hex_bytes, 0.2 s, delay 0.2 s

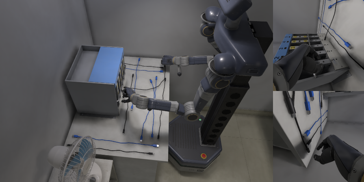R 220 1182 1294, -1 65 76, -100 -2 0, 9, tips 15 30 125, 15 64 125, 6 43 74, -10 40 66, -21 39 60. L -104 1089 842, -71 69 14, -15 5 -99, 9, tips 15 -30 124, 15 -64 126, 7 -44 74, -10 -40 66, -21 -39 60. Base. Camera 1234, -1 77 64, 100 2 0

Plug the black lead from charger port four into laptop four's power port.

88C7FC85B8067EF804E82800800800800800800800800800800800800800800800800800800800800800E6E800800800800800800800800800800800800800800800800800800
